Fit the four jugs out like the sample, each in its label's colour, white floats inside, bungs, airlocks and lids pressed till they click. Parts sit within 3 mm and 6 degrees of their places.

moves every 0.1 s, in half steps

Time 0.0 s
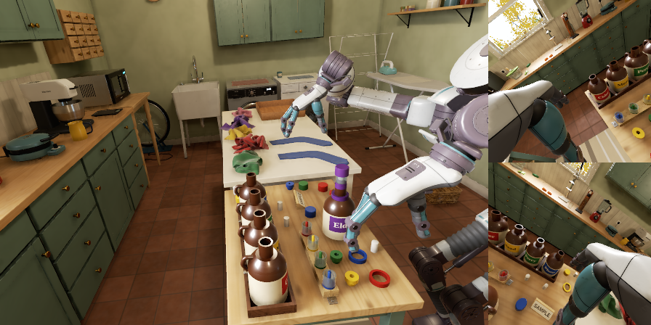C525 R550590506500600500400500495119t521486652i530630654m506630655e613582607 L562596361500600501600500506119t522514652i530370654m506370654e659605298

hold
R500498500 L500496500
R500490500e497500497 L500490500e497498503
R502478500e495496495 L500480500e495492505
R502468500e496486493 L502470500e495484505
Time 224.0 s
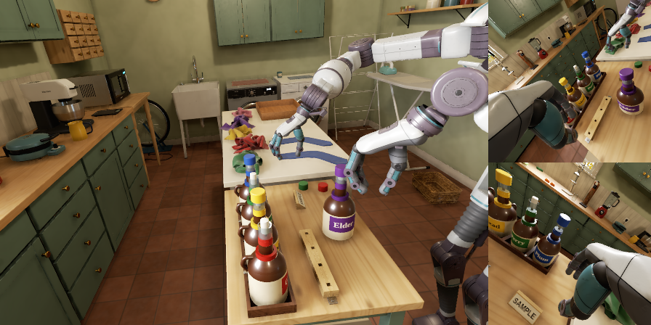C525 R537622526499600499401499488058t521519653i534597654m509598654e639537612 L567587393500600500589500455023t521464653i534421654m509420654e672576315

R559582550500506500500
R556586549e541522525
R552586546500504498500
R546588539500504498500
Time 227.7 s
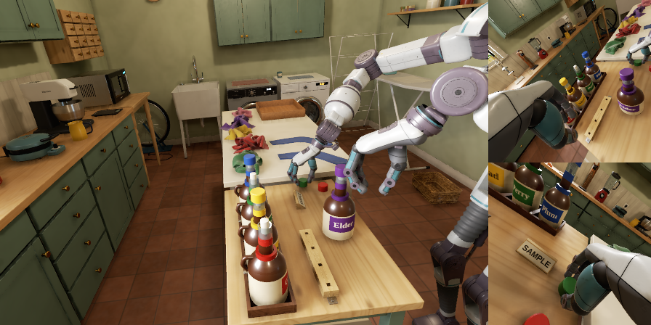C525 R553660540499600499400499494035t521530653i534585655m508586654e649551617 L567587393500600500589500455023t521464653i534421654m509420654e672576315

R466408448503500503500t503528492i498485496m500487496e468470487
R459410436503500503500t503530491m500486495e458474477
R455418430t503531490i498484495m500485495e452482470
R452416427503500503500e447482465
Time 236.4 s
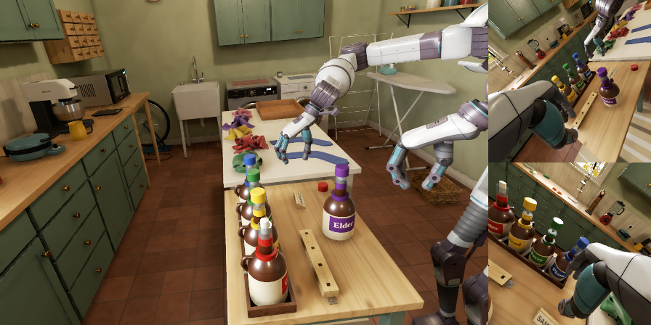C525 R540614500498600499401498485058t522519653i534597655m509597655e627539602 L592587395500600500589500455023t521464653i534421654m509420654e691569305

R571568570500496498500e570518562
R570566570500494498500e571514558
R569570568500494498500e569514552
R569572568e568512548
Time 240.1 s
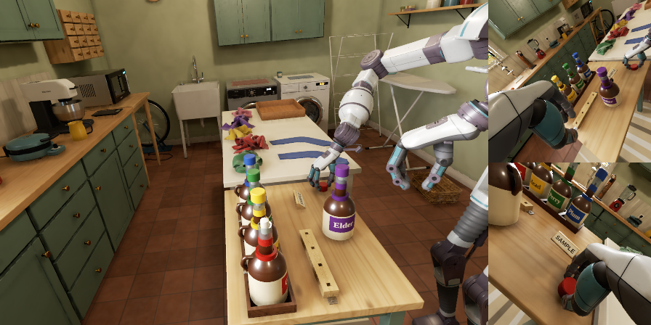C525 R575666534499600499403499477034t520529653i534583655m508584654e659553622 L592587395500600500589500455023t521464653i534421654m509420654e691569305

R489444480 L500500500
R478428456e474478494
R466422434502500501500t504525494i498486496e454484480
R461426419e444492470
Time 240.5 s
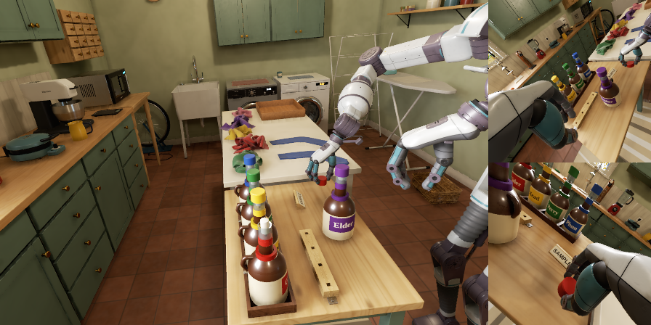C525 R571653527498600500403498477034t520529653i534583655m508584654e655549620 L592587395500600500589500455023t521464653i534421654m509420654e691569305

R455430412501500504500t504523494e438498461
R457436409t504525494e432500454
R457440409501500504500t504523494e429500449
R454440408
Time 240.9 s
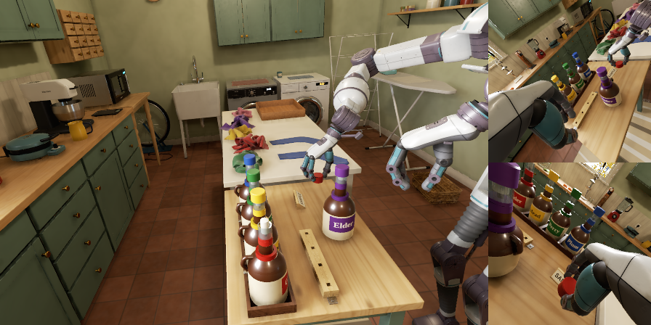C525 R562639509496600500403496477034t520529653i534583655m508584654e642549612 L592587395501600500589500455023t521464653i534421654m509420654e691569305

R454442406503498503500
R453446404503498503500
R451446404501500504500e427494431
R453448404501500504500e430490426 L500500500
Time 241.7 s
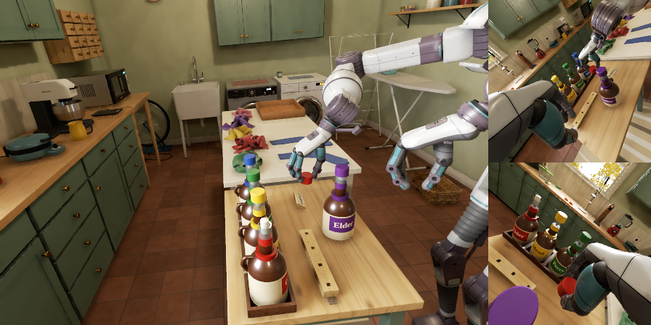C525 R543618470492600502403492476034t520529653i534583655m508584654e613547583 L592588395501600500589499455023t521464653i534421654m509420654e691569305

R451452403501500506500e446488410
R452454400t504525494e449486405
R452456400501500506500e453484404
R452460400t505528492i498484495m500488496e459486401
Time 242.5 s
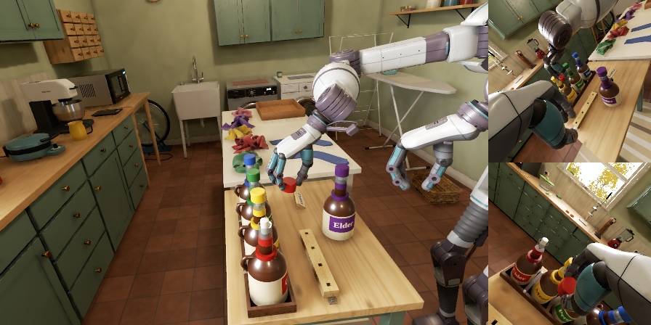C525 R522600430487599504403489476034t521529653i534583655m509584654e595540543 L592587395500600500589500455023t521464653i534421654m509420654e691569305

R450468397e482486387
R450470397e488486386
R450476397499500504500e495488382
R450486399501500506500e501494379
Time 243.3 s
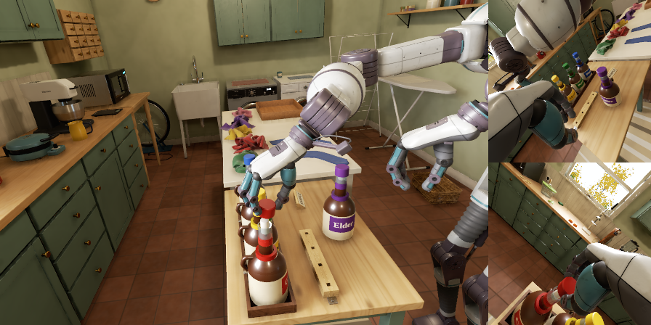C525 R504596394485599506404486476034t521529653i534583655m509584654e594537500 L592587394500600500589500455023t521464653i534421654m509420654e691569305

R496514499
Rt504526493i498485496m500489497
Rt504523494i498486496m500491497
R500502500
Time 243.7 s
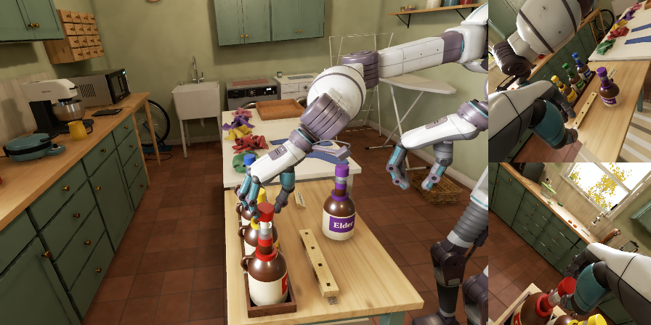C525 R504597394483598505404485476034t521529653i534583655m509584654e594539499 L592587395500600500589500455023t521464653i534421654m509420654e691569305

hold
hold
hold
hold
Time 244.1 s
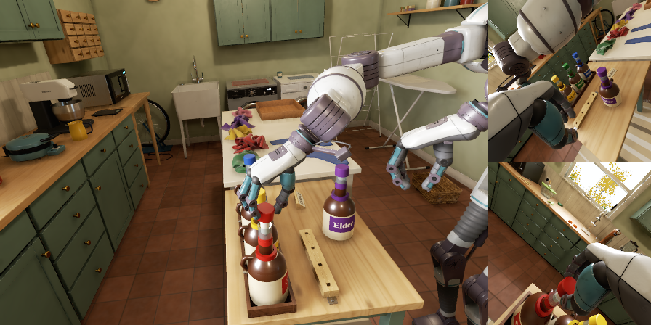C525 R504598394483598505404485476034t521529653i534583655m509584654e594539499 L592587395500600500589500455023t521464653i534421654m509420654e691569305

R500510502
R501522504
R501530504
R500528502
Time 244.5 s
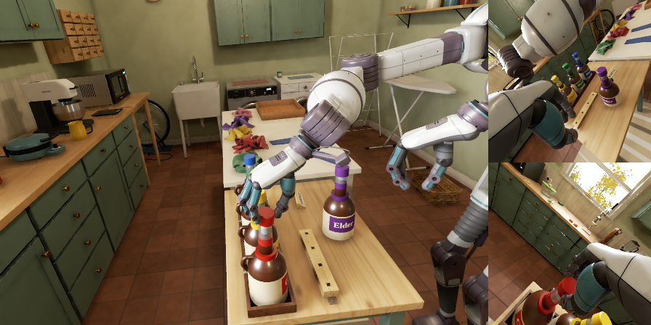C525 R504602395483598505404485476034t521529653i534583655m509584654e594541500 L592587395500600500589500455023t521464653i534421654m509420654e691569305

R500520500
R500514500
R496506501
R494504501500500498500
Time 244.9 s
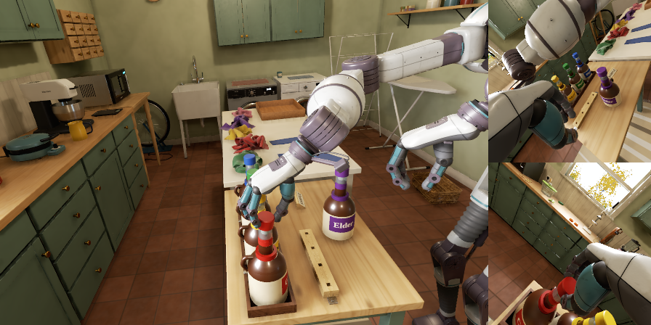C525 R503604395484599505404485476034t521529653i534583655m509584654e595543499 L592587395500600500589500455023t521464653i534421654m509420654e691569305

R492502502496500491500
R494502501492500483500
R493504504491500479500
R493504504491500479500t504525494i497485496m500490497
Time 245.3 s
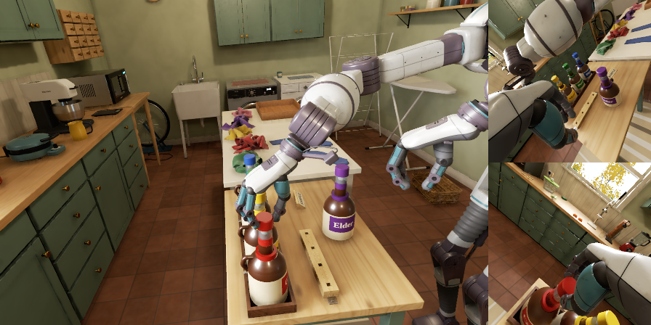C525 R503605395496600500403496477034t521529653i534583655m509584654e595544498 L592587395500600500589500455023t521464653i534421654m509420654e691569305

R496504501495500487500t503523494i497486496
hold
hold
R500502502500500500500
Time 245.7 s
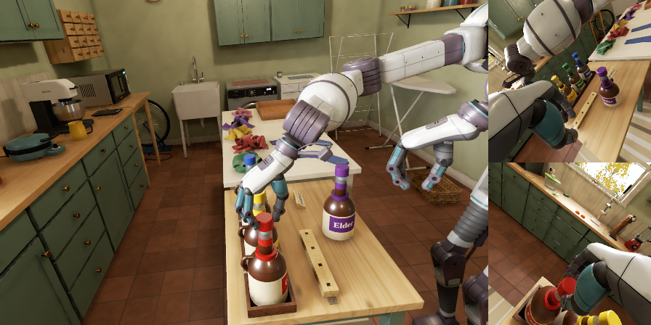C525 R503605395499600499403498477034t521529653i534583655m509584654e595544497 L592587395500600500589500455023t521464653i534421654m509420654e691569305

hold
R498508500t504525494i498485496e500496500
R498518500t504528492i498483495m500488496
R500528500t504531491i498482495m500487495
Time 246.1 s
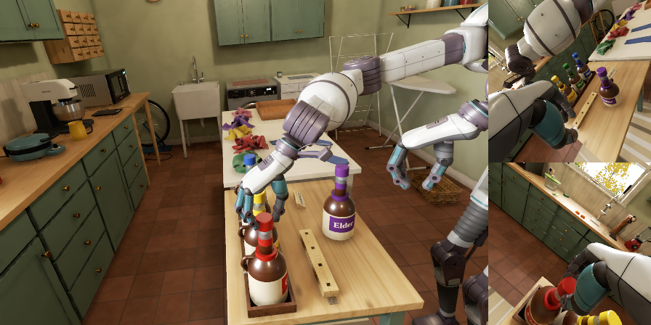C525 R502606395498600499403498477034t521529653i534583655m509584654e595543497 L592587395500600500589500455023t521464653i534421654m509420654e691569305

R500538500t504533490i497481494m499486495
R500540500i497483495m499486495
hold
hold
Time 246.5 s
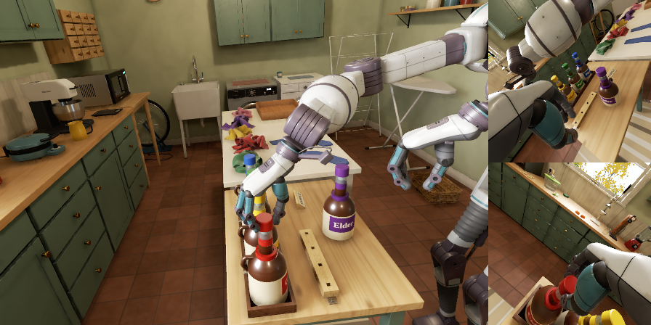C525 R503607395498600498403497477033t521530653i534583655m508583653e596545497 L593588395501600500589500455023t521464653i534421654m509420654e691569305

R498530500
hold
R498528500
R498516500
R498504500
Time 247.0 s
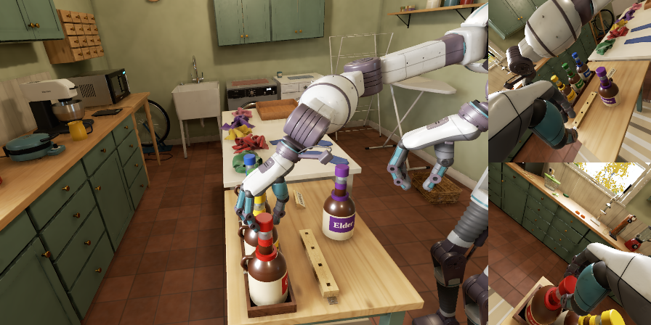C525 R503607395498600498403498477033t521530653i534583655m508583653e595545497 L592588395501600500589500455023t521464653i534421654m509420654e691569305

R498500500
R500496502
R500496502
Rt503530491i497484495m500488496
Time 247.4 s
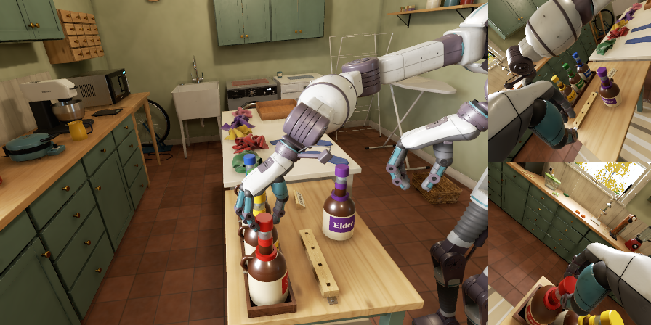C525 R502607395498600499403498477033t522529653i534583655m508583654e595544498 L592587394500600500589500455023t521464653i534421654m509420654e691569305

Ri497483495m500487495
Rt503533490m500486495
hold
Rt501517496i499491498m500493498
R500502500t500499500i500499500m500499500
Ri500501500m500501500
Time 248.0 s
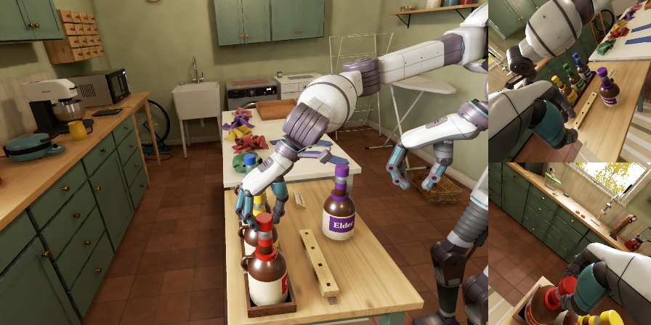C525 R502607395498600499403498477035t522528653i535583655m508584654e595544497 L592587395500600500589500455023t521464653i534421654m509420654e691569305

hold
Rt500501500i499501500m500501500
Rt500500499i500501500m500501500
R500494500t500496500i500505500m500505500
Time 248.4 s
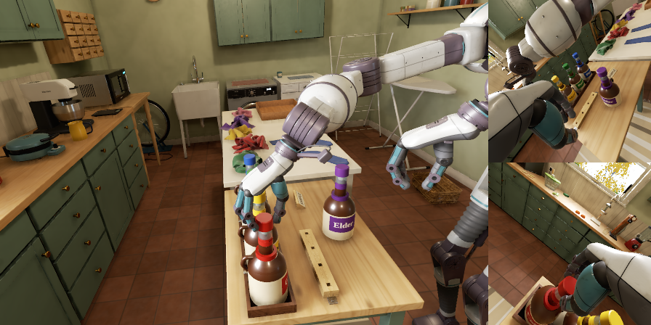C525 R502606395499600499403498477039t522526653i534585655m508585654e595544497 L592587395500600500589500455023t521464653i534421654m509420654e691569305

R500472500t500493499i499511499m501511500
R509452502t500493500m501511500e493472514
R526446506t500496500i499506500m501506500e490468529
R549446509t500499500e488472546
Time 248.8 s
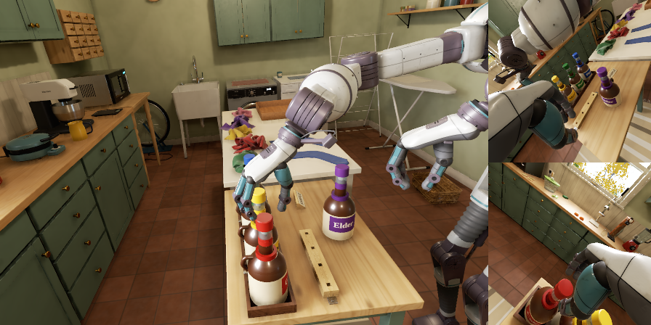C525 R506597396498600499403498477056t521519653i533596654m509596654e594540500 L592587394500600500589500455023t521464653i534421654m509420654e691569305

R573446514t500501500e489476560
R588450517e491480566
R592456518e494482561
R582476516e496490546
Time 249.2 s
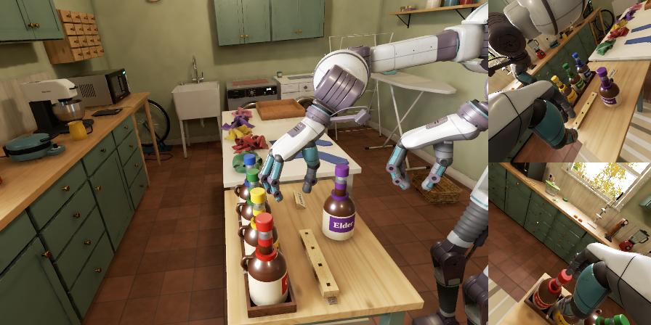C525 R523587399498600498403497477055t521520653i533595655m509596654e592535513 L592587395500600500589500455023t521464653i534421654m509420654e691569305

R560492511
R536504506
R517510502
R506510501
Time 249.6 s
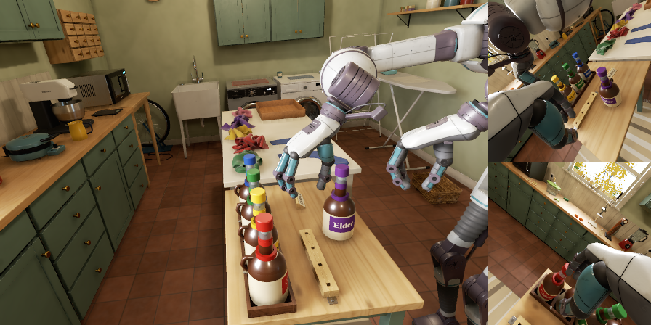C525 R529587400498600499403498477055t521521653i533595655m509596654e592536518 L592587395500600500589500455023t521464653i534421654m509420654e691569305

hold
hold
R500502500
hold
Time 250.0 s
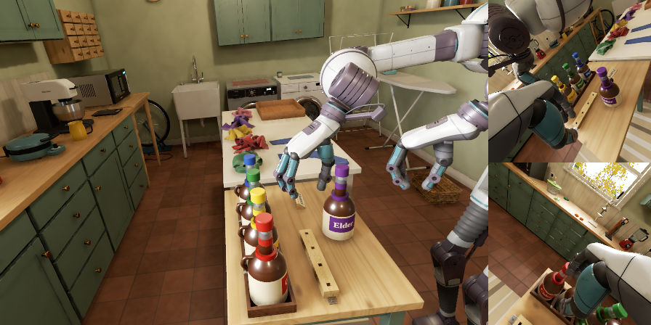C525 R530588400499600499403498477055t521521653i533595655m509596654e592536518 L592587395500600500589500455023t521464653i534421654m509420654e691569305

hold
hold
hold
hold
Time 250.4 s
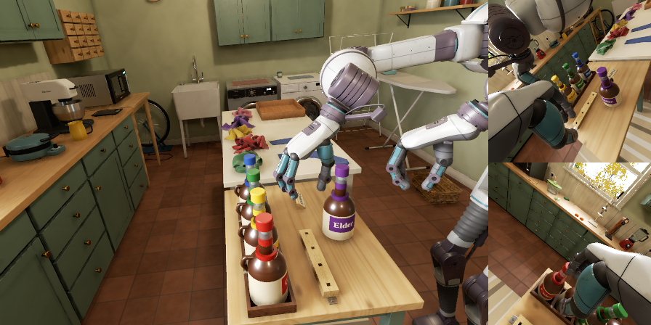C525 R530588400499600499403499477055t521521653i533595655m509596654e592536517 L592587395500600500589500455023t521464653i534421654m509420654e691569305

hold
hold
hold
hold
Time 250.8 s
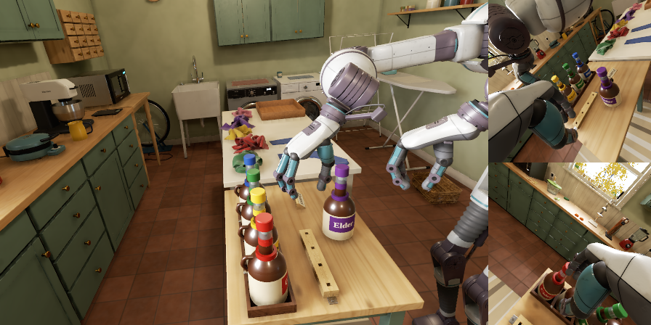C525 R530588400499600499403499477055t521521653i533595655m509596654e592536517 L592587395500600500589500455023t521464653i534421654m509420654e691569305

done
